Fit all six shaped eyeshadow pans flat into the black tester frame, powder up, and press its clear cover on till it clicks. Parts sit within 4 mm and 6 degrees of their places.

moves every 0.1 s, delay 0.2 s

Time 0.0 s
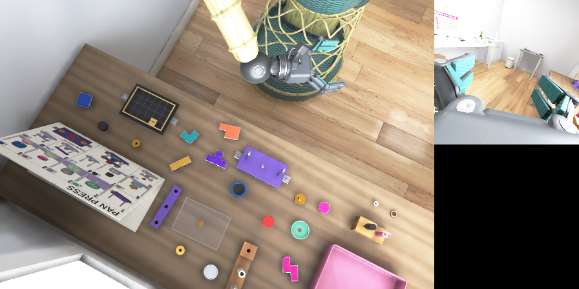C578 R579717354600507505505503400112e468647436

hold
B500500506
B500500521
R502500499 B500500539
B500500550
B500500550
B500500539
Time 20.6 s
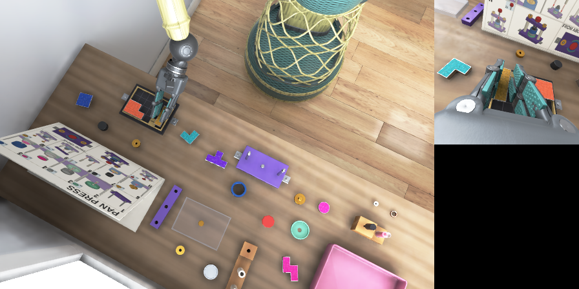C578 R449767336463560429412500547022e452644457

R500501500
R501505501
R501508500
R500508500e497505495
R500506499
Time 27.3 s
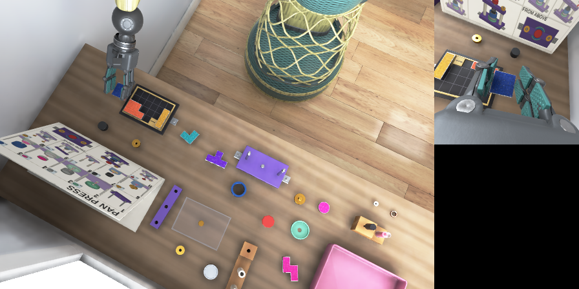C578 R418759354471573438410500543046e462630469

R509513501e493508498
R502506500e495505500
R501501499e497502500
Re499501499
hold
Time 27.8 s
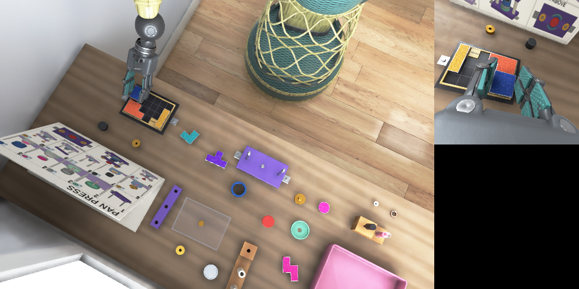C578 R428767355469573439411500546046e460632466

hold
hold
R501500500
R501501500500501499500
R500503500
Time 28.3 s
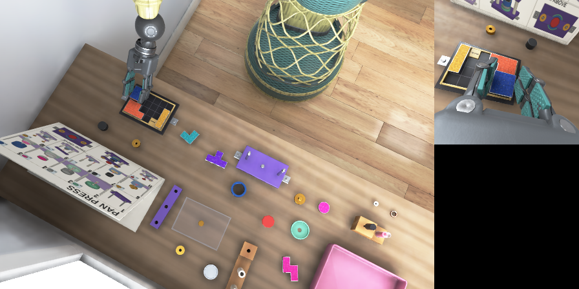C578 R428767355469573439411500546046e460632466

R500504500500500499500
R501507500
R501508501
R500507501
R499505500
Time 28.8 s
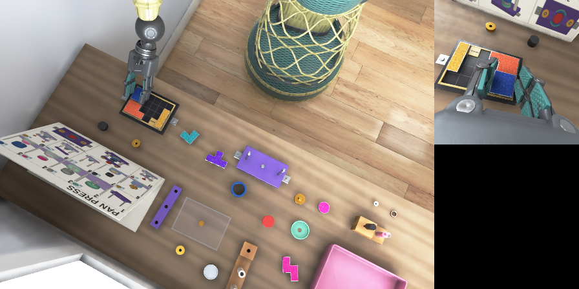C578 R428770355469573439411502546046e458634466

R499503500
R499501501
hold
hold
R500501500500500500510
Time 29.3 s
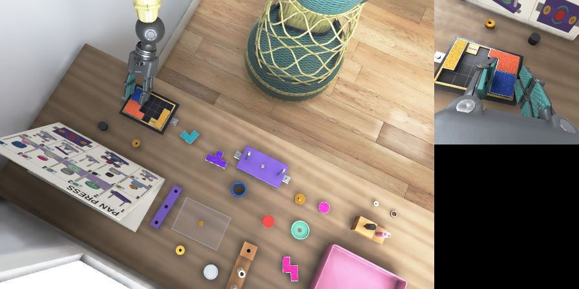C578 R428771355469573439411502546046e456636466

R500501500500500500508
R500500500
hold
R501498500
R501496500
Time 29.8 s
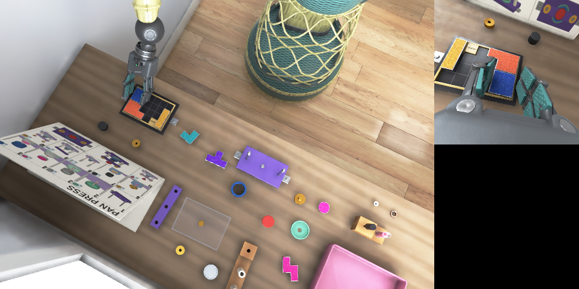C578 R428772355469573439411502546054e456637466

R501492500500500500515
R503482499499498500500
R506473496499496500500
R512471491499491500500
R518474486499486501500
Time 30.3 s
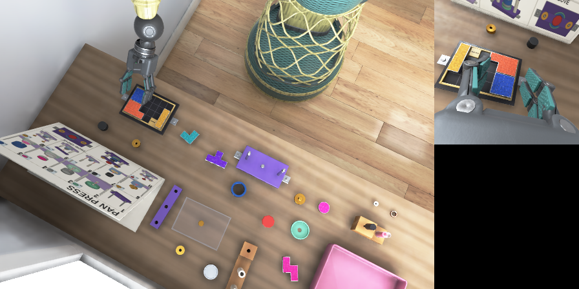C578 R428766355471572438411502545069e458634468

R522484484498483501500
R523492483498481501500
R523498482498481501500
R524500482498481500500
R524500483498481500500
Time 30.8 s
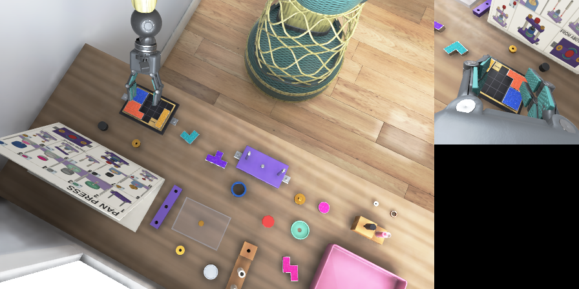C578 R439757347489570430402501517069e459632473

R523500483497481500500
R524500483497481500500
R523500483498481499500
R524500482498480499500
R524500482497481499500
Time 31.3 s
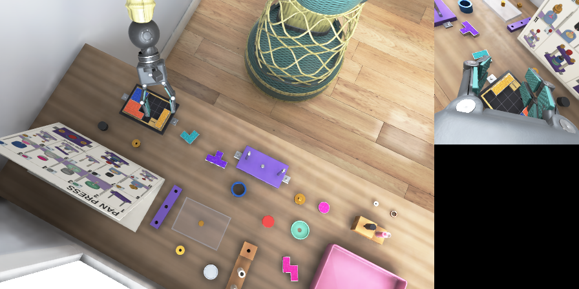C578 R451757337514568428402501482069e449642474

R523500483497481499500e483527491
R523500484498481499500e485526488
R523501483498481499500e488524484
R523502482497481499500e490524480
R521508483498482498500e491525477
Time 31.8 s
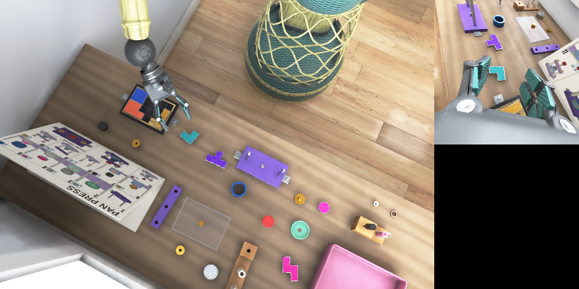C578 R464757328539565435414500449069e442654468

R519513485498484498500
R515517489498488499500
R510517494499493499500
R505512498
R501507499500499500500
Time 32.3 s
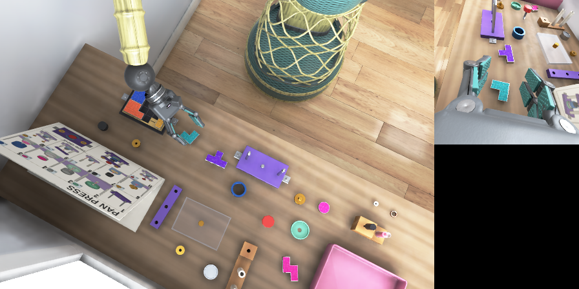C578 R473763320558562447432500427069e438667456

hold
R501500500
hold
hold
R500501500500500500494
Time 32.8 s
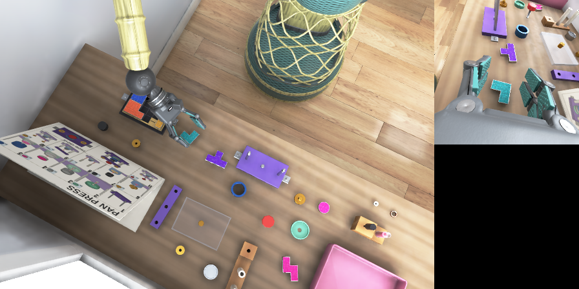C578 R474766320559562448433500425069e437670453

R500503500
R500507501
R500510501
R500512501
R501512501
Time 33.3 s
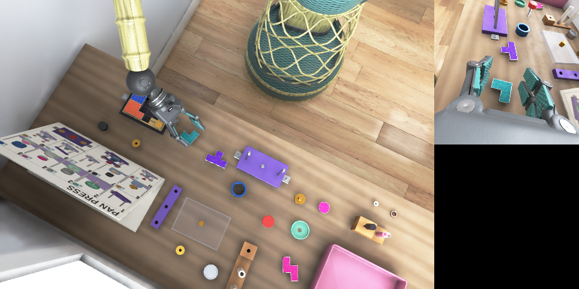C578 R474768320559562448434500425063e437670453

R501509501
R501505500
hold
hold
R500499500500500500474
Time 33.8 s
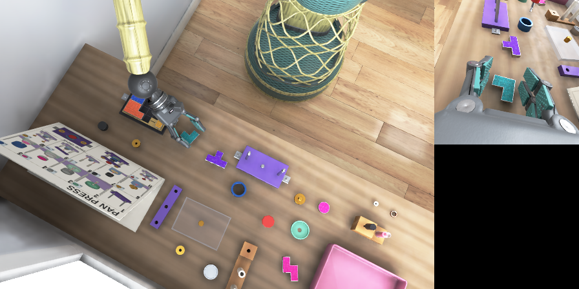C578 R474773320559562448433500425063e436674452

hold
hold
hold
hold
R501497501
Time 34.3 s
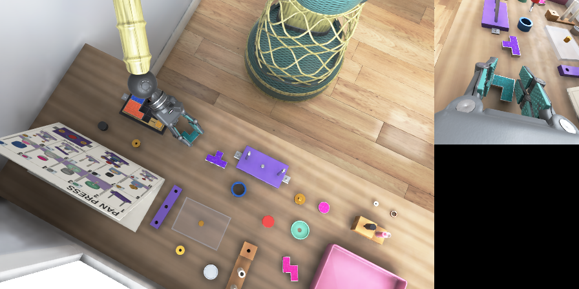C578 R474773320559562448433500425046e436674452

R501491501
R500480501500503500500
R498470501500506500500
R496467504500510501500
R494471506500515501500
R493481507500518500500
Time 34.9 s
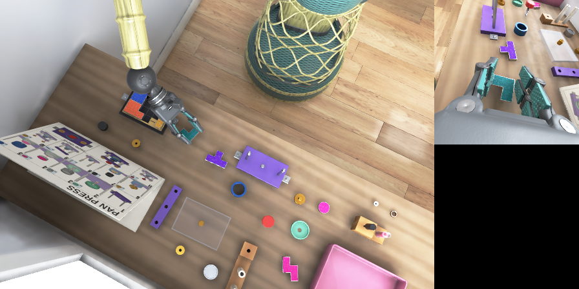C578 R473765320557561445430500428046e437668455

R492492507500519500500
R491498507500520500500
R491499507500520500500
R492499508500519501500
R493500507500519501500
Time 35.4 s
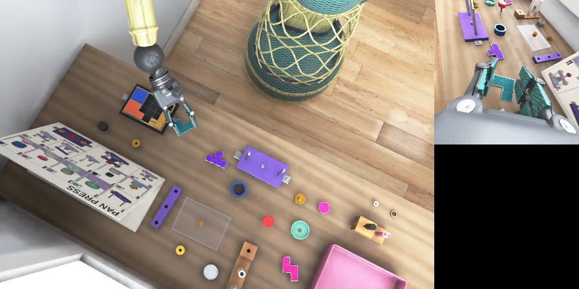C578 R469757324536561430411500455046e441656465

R492500507500520500500
R492500507501520500500
R492499507501520500500e516481494
R493499507500520501500e516482492
R492500507500520501500e515484490
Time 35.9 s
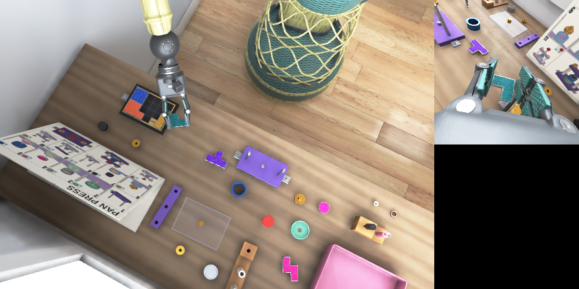C578 R464757328508561422400501490046e446649468

R492500507500520500500e516484488
R492500507500519500500
R493499507500519501500
R493499507500520501500
R493500506501520500500
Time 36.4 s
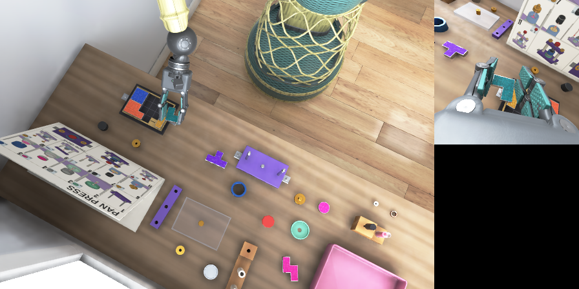C578 R459757332479561424404501527046e453640463

R493500506501520500500e523485477
R492499507500520500500e523487476
R492500507500520500500
R492500507500520500500
R493500506500520500500
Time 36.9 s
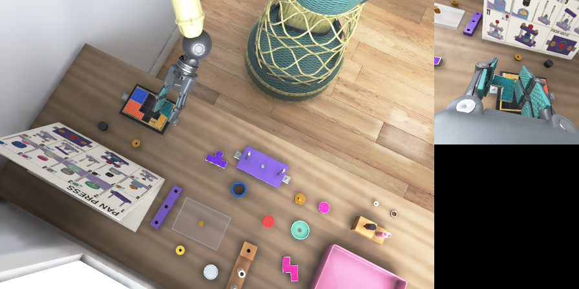C578 R455757336453562437420500560046e464633453

R493500506500519500500
R493500506501519500500
R492500507501520501500
R492499507500520501500e519498477
R493500506500520500500e516500479
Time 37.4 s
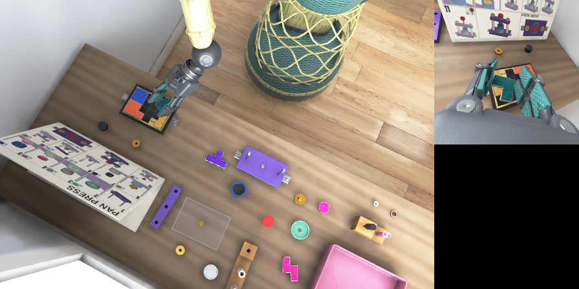C578 R450757341433562458447500585046e473630441

R493500506500520500500e512502481
R492499507500520500500e510503482
R492500507500519500500
R492499507500519500500
R492500507500520500500
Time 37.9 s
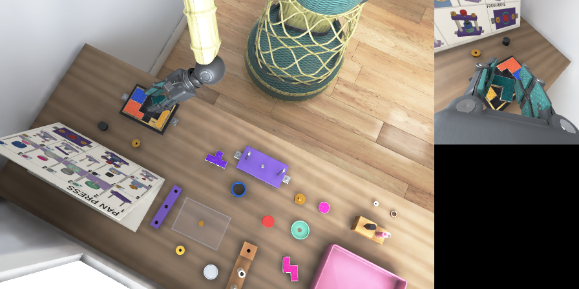C578 R445757345423562486483500598046e481630431

R492500507500520500500
R492500507500520501500
R492502508501519501500
R493507507501518500500
R493513506500517500500
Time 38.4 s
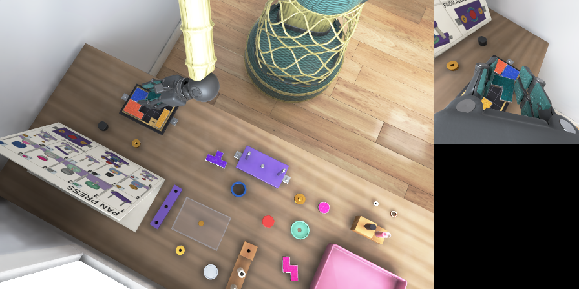C578 R441757349423562515520501598046e482634423

R494517505500513500500
R497519503500508500500
R499513502500504500500
R500506501
R500502500
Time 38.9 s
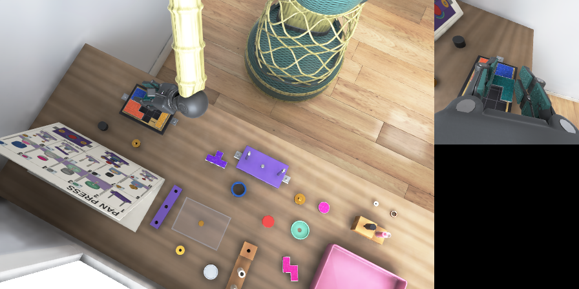C578 R438764352430562536545500589046e481642415

hold
hold
hold
R501500500
R501501499499500500500
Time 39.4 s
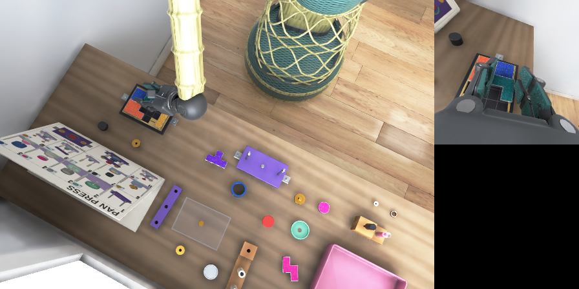C578 R437766352430562536546500589046e480644414

R500502498
R500504498
R500507499
R500508500500500501500
R500507501
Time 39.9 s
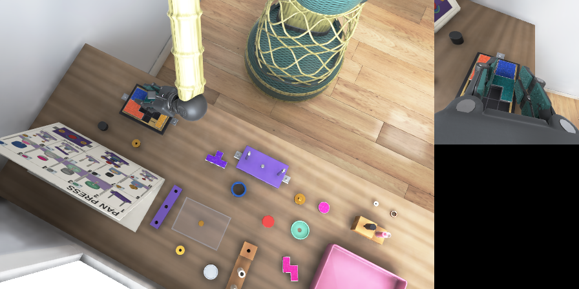C578 R437768351430562536546500589046e480645413

R501506501
R500503502
R500501503
hold
hold
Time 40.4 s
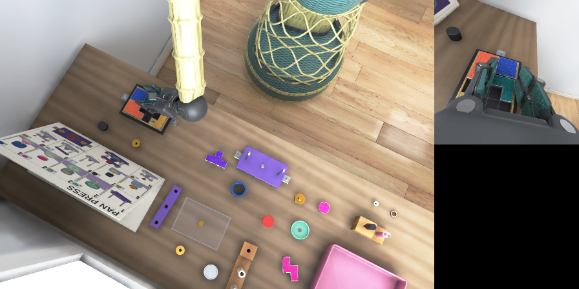C578 R437771352430562536546501589046e480646411

hold
R500499500500500500510
R500499500500500500508
hold
hold
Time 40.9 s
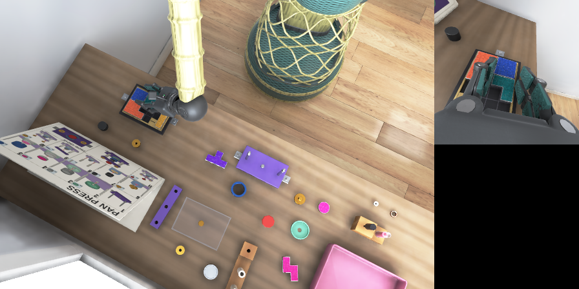C578 R437771352430562536546501589055e480646412

R500498500
R500495500
R501487499500499500515
R503476498500497500500
R506470496499492500500
R510472494500487500500
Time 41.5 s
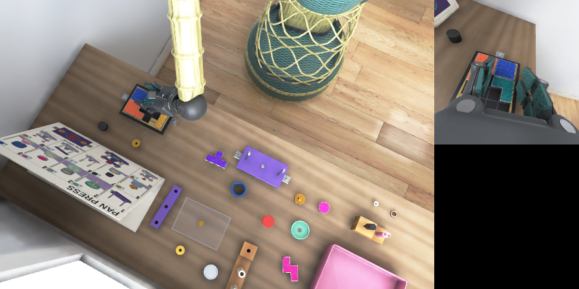C578 R437769352430562536546500589054e480645413

R511481491500483500500
R512491489500481500500
R512497489500481500500
R513499489500481500500
R513499489500480500500
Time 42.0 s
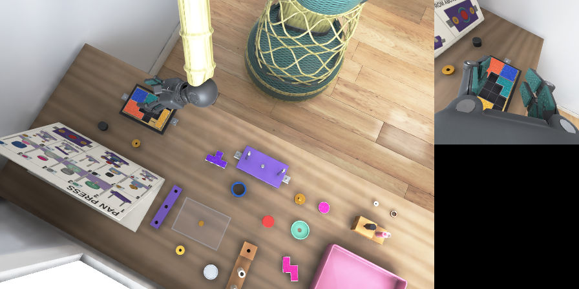C578 R442757348423562517522501598069e483635422

R513500489500480500500
R513500490500481500500
R513500489500481500500
R513499489500480500500
R512500490500480500500
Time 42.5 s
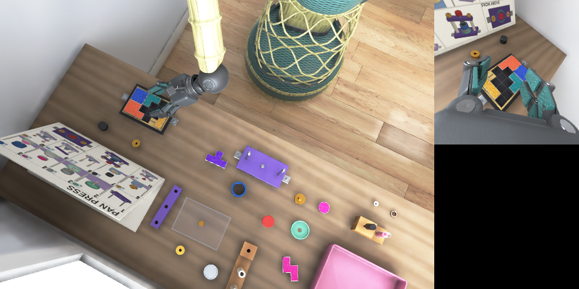C578 R449757342422562488485500599069e484631427

R512500490500480500500
R512500489500480500500
R513500489500480500500
R513500490499481499500
R512499489499481499500
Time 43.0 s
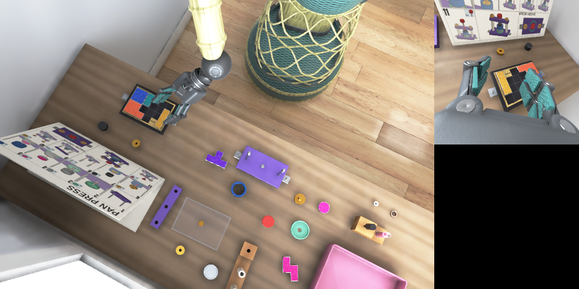C578 R455757336432561461450500587069e479629434

R512499489500480500500
R513500489500480500500
R513500489500480500500e481508516
R512500489500480500500e481509516
R512500489500480500500e480511516
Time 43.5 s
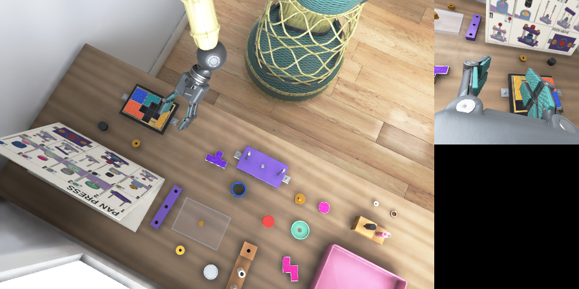C578 R463757330451561439422500563069e470632443

R512500489499480499500e479513516
R512499489499480499500e479514515
R512499489500480500500e480515513
R512499489500480500500e480516511
R512499489500480500500e481517510
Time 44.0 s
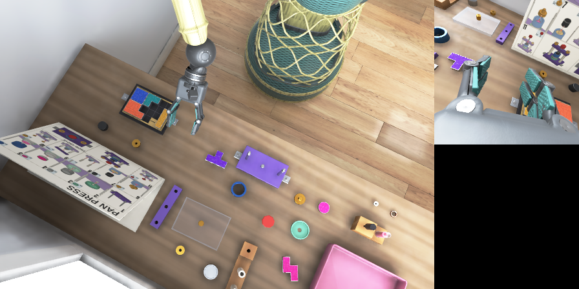C578 R469757324477561425405500530069e461637450

R512500489500480499500e482518507
R512501489500480499500e483518505
R512500489499481500500e484519503
R513499489499481500500
R513499489500480499500
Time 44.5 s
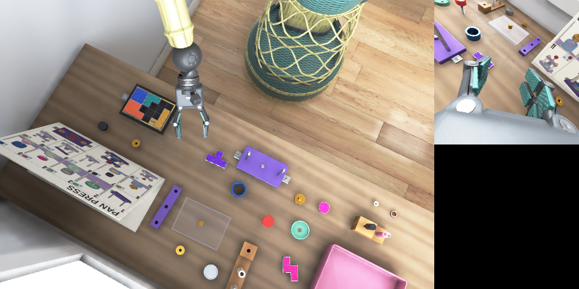C578 R476757318506562422400500493069e452645454

R512499488500480499500
R512500489500480500500
R513500489500480500500
R513499489500480499500
R513499489499481499500
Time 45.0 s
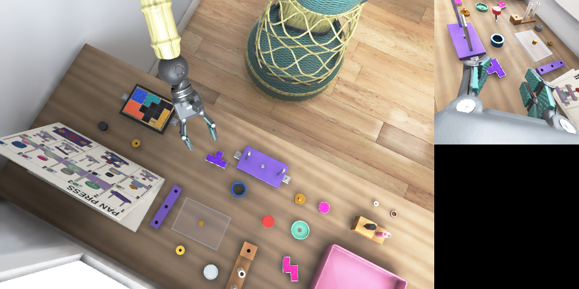C578 R483757312534562429410500457069e446655452

R513500489499481499500
R513500489500480500500
R514500489500480500500
R514504489500481500500
R512510490500482499500
